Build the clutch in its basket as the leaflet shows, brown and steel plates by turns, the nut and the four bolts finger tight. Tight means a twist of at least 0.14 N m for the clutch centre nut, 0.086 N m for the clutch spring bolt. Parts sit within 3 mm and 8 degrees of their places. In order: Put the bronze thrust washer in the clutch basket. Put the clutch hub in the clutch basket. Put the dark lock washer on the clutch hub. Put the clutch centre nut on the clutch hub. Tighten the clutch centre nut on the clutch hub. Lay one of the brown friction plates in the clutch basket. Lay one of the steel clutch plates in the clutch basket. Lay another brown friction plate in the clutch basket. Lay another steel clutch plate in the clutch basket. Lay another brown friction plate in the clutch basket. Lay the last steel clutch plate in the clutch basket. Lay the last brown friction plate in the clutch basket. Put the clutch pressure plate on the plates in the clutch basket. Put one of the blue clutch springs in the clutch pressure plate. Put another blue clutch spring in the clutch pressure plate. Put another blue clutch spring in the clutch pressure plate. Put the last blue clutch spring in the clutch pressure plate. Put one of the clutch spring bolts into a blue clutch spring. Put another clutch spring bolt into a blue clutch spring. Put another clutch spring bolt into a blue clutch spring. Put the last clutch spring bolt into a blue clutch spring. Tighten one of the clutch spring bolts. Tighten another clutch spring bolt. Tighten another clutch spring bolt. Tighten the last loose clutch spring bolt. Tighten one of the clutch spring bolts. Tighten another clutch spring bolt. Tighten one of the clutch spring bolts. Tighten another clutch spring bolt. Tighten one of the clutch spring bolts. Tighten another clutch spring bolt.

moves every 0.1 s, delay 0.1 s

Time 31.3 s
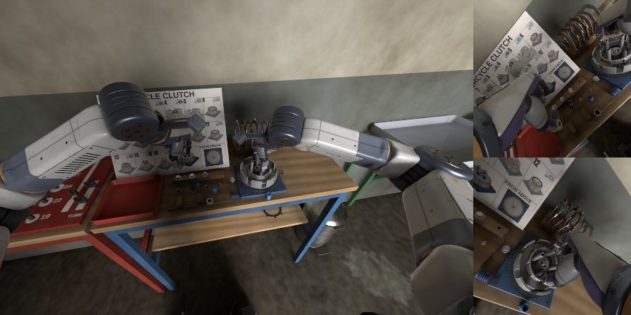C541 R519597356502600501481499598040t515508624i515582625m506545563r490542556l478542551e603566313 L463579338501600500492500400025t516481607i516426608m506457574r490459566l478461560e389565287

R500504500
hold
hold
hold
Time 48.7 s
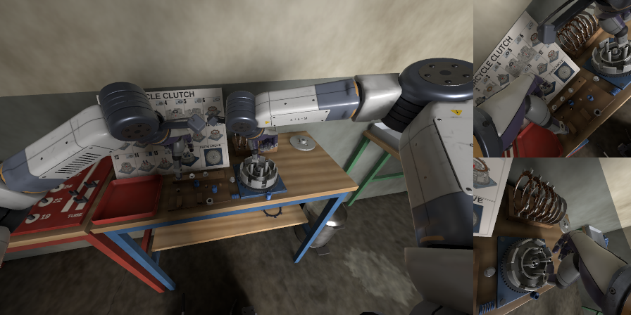C541 R520590356519598490545500589015t517526606i518568608m506543574r491540566l479539559e580528321 L463579338501600500492500400070t517511623i515397624m506457574r490459566l478461560e389565288

hold
hold
R508498501500497501500 L503504498500494501500t500491502i500507502
R519496501501493502500 L507510495500488501500t500484502i499518502
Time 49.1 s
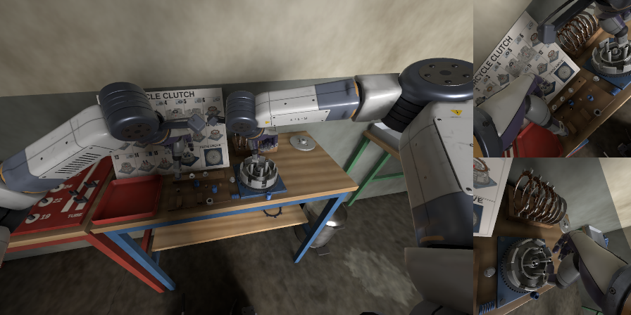C541 R520590356519598490545500589015t517526606i518568608m506543574r491540566l479539559e580528321 L463579338501600500492500400072t515512623i515395624m506457574r490459566l478461560e389565288

R535493502501488504500 L514517492499481502500t500485501e515487513
R546491502501484505500 L517522489498474503500t500489500i500512500e519473517
R551489502501482506500 L518523488499471503500t500491500i500510500e526469520
R552489502501481506500 L518524488499470503500t500488500i500511500e532472520
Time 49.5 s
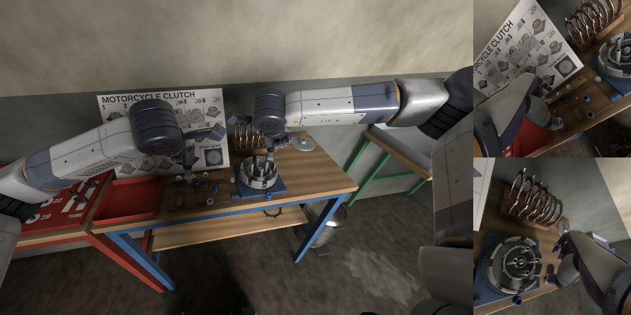C541 R533588357515599494530501595015t517526606i518568608m506543574r491540566l479539559e598529313 L468586335498600498519499402047t515496625i515412626m506457574r490459566l478461560e395561292

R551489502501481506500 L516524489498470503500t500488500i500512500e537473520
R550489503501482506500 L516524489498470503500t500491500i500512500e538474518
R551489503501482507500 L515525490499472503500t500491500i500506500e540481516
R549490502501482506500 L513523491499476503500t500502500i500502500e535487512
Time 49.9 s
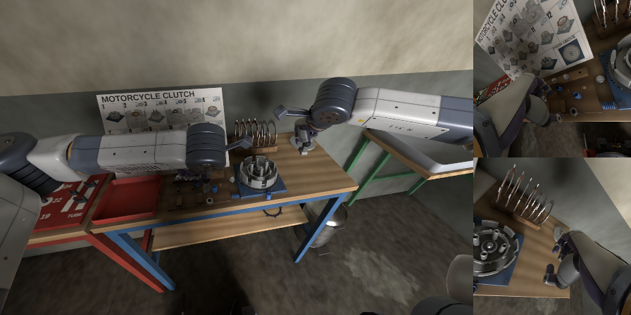C541 R554583358508600498503501600015t517526606i518568608m506543574r491540566l479539559e623538293 L475596330495600495558499419028t515484625i515426626m506457574r490459566l478461560e409549301

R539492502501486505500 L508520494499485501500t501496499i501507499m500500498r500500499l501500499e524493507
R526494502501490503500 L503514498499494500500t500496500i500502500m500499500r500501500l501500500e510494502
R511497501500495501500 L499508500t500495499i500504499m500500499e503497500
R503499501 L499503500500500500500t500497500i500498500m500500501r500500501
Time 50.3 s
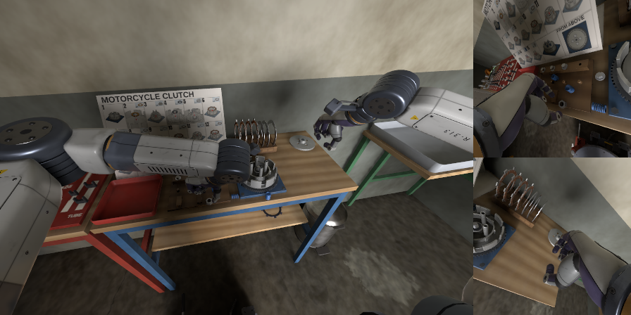C541 R571579359500600501482499598015t517526606i518568608m506543574r491540566l479539559e633547277 L478604327494600493576500435019t515478624i515432625m506456573r490460566l479461559e419544304

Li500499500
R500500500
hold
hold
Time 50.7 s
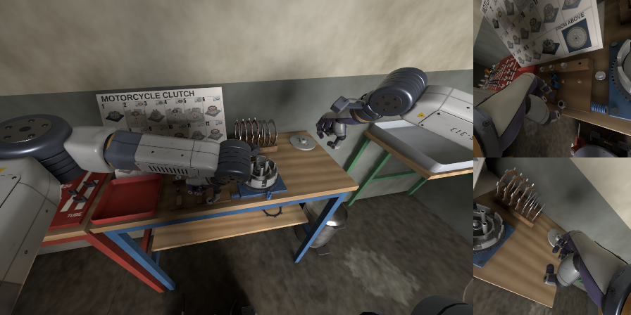C541 R571579359500600500482500598015t517526606i518568608m506543574r491540566l479539559e633546277 L478605327494600493576500435018t515477624i515430625m506457574r490460566l479461560e419544304

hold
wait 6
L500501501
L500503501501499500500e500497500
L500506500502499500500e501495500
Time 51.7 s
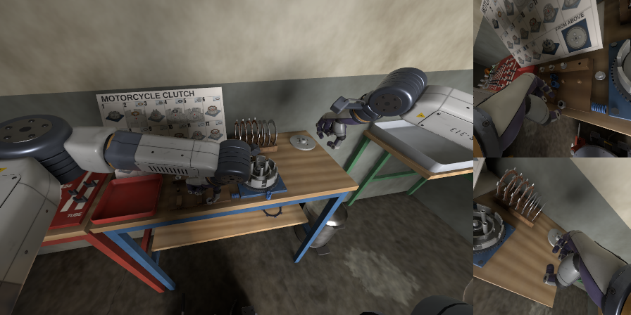C541 R571579359500600500482500598015t517526606i518568608m506543574r491540566l479539559e633546277 L478605327494600493576500435018t515477624i515430625m506457574r490460566l479461560e419544304

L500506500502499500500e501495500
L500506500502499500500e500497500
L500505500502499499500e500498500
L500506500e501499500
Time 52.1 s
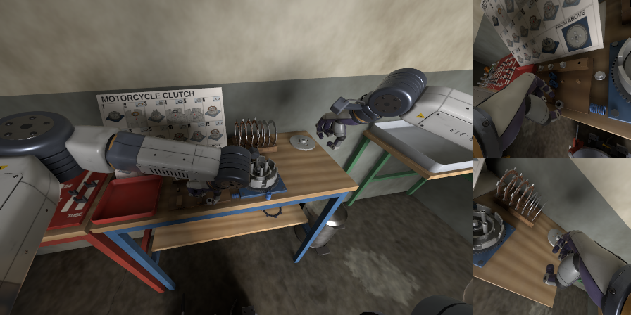C541 R571579359500600500482500598015t517526606i518568608m506543574r491540566l479539559e633546277 L478608327494600496577502436018t515477624i515430625m506457574r490460566l479461560e420543304

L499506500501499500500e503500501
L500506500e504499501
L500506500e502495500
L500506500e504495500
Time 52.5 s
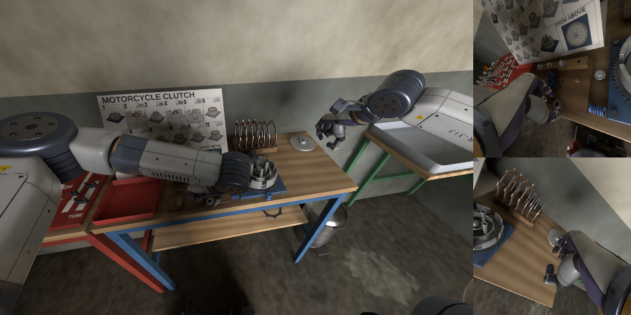C541 R571580359500600500482500598015t517526606i518568608m506543574r491540566l479539559e633547277 L478611328495600498577503437018t515477624i515430625m506457574r490460566l479461560e421543305

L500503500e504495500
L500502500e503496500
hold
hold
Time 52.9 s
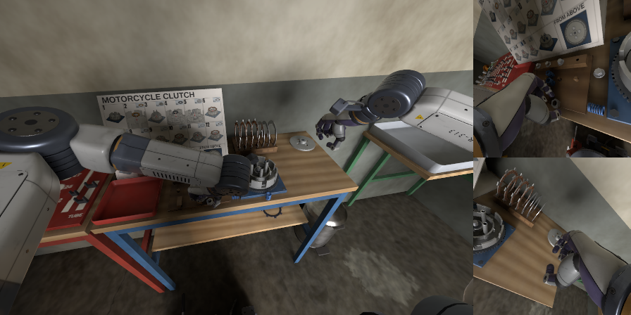C541 R571580359500600500482500598015t517526606i518568608m506543574r491540566l479539559e633547277 L478612328494600498577503437018t515477624i515430625m506457574r490460566l479461560e422541305

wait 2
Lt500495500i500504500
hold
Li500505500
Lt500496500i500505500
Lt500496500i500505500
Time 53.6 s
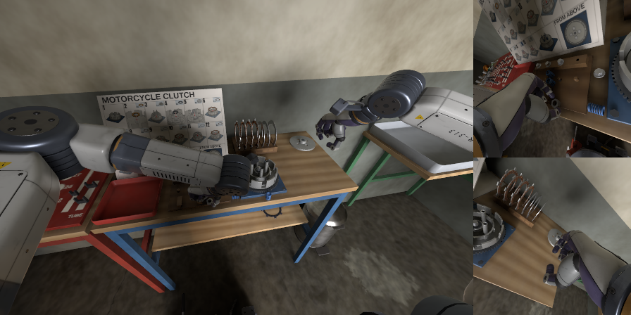C541 R571580359500600500482500598015t517526606i518568608m506543574r491540566l479539559e633547277 L478612328494600498577503437012t515472624i515433626m506457574r490460566l479461560e422541304

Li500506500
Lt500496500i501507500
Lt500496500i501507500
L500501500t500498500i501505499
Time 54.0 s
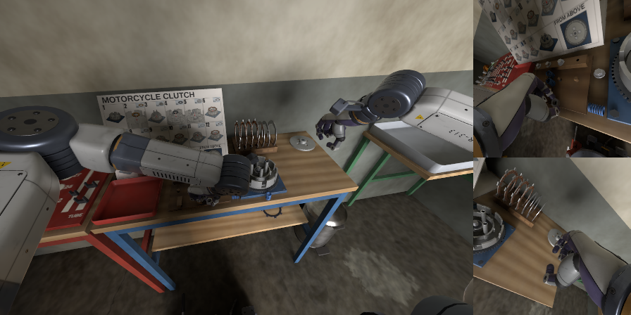C541 R571580359500600500482500598015t517526606i518568608m506543574r491540566l479539559e633547277 L478612328494600498577503437007t515469625i515437627m506457574r490460566l479461560e422541304

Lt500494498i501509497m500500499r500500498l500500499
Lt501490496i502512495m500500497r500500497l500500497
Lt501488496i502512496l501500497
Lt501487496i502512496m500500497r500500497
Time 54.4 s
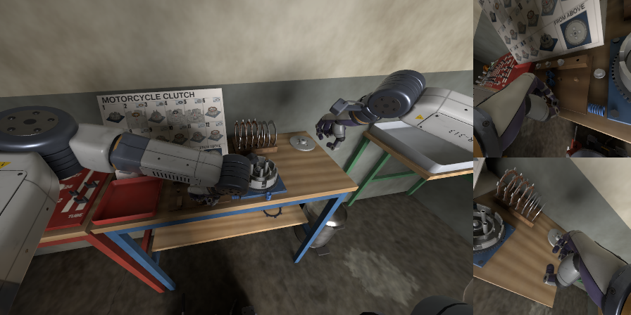C541 R571580359500600500482500598015t517526606i518568608m506543574r491540566l479539559e633547277 L478612328494600498577503437006t516469624i515439625m507456572r490460564l479461558e422541304

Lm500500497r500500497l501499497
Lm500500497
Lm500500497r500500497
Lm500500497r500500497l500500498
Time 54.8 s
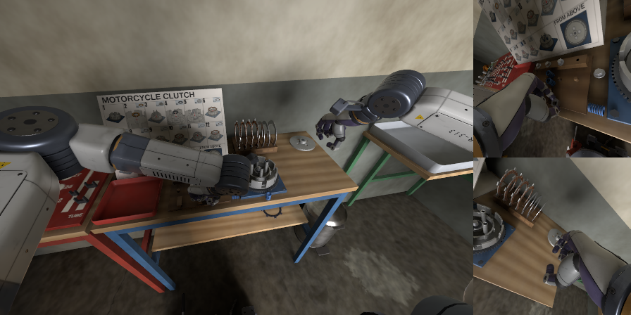C541 R571580359500600500482500598015t517526606i518568608m506543574r491540566l479539559e633547277 L478612328494600498577503437006t516468624i516439625m507456568r490460561l479460554e422541304

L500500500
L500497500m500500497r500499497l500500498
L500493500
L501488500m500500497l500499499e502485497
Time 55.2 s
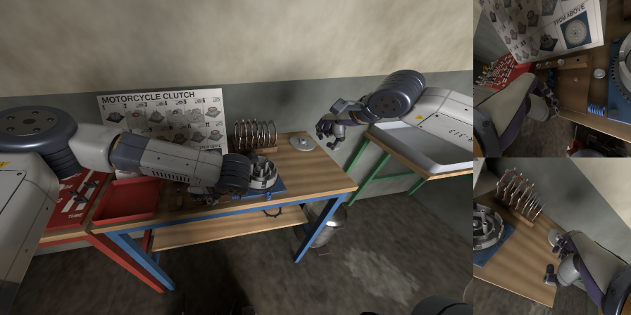C541 R571580359500600500482500598015t517526606i518568608m506543574r491540566l479539559e633547277 L478611328495600498577503437006t516468624i516439625m507456566r490459558l479460552e422541304

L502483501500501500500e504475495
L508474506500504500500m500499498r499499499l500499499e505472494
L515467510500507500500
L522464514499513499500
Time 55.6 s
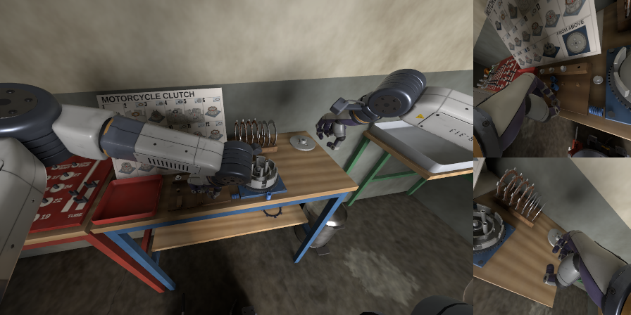C541 R571579359500600500482500598015t517526606i518568608m506543574r491540566l479539559e633547277 L480602329495600498575503434006t516468624i516439625m507456563r490459557l478459551e423532303

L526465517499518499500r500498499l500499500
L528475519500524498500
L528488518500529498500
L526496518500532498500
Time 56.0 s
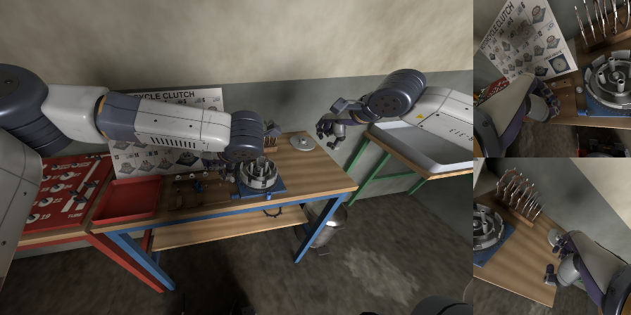C541 R571579359500600500482500598015t517526606i518568608m506543574r491540566l479539559e633547277 L493590337496600498548500412006t516468624i516439625m507455563r490457556l478458551e426526301

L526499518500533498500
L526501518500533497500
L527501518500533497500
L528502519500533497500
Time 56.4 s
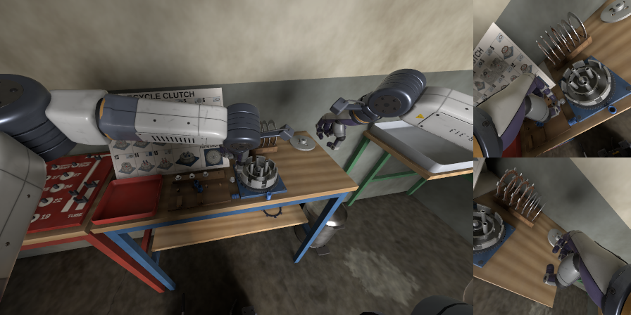C541 R571579359500600500482500598015t517526606i518568608m506543574r491540566l479539559e633547277 L502590344497600499508499400006t516468624i516439625m507455563r490457556l478458551e424529302

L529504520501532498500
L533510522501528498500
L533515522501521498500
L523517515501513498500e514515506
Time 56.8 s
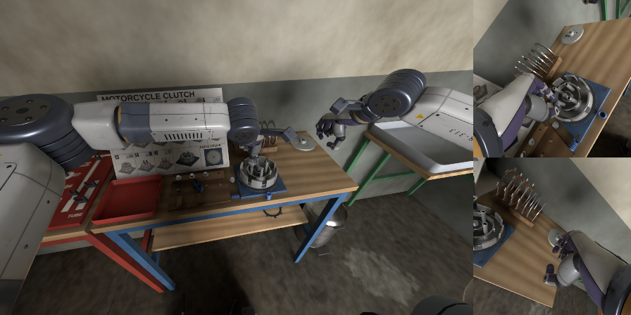C541 R571579359500600500482500598015t517526606i518568608m506543574r491540566l479539559e633547277 L515592353499600499466499406006t516468624i516439625m507455563r490457556l478458551e426536305

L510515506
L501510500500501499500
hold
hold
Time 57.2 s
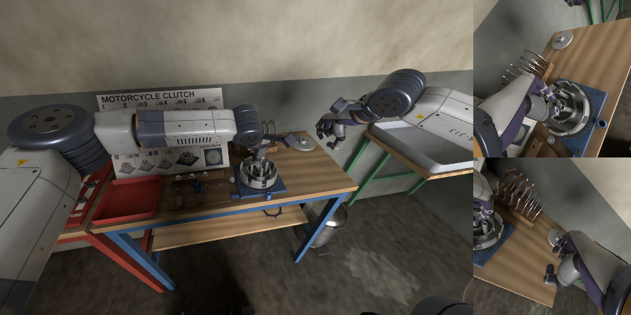C541 R571579359500600500482500598015t517526606i518568608m506543574r491540566l479539559e633547277 L519597355500600500459500409006t516468624i516439625m507455563r490457556l478458551e430541306

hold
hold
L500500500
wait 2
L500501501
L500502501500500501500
